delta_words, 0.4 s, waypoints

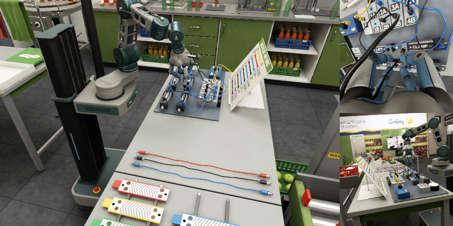R 64 569 1147, 15 93 33, -92 26 -30, 33, tips 0 -26 157, 26 0 158, 0 26 157, -26 0 158. Base. Camera 1584, 0 59 81, 100 1 0

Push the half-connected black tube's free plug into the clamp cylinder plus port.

R left 1 down 3 away 1 open 1t500500500i500500500m500500500r500500500 B500500500
